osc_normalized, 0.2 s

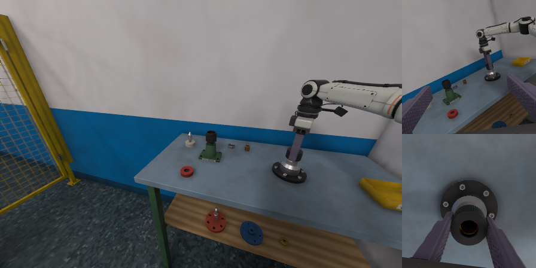R 483 -551 97, 0 0 -100, -51 86 0, 53. L 325 167 309, 37 -93 -7, -92 -36 -14, 128. Camera 157 -30 399, 87 -30 -40, -33 -95 0

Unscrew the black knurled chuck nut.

[0.000, 0.000, 0.000, 0.000, 0.000, 0.664, 0.32, 0.000, 0.000, 0.000, 0.000, 0.000, 0.000, -1.00]
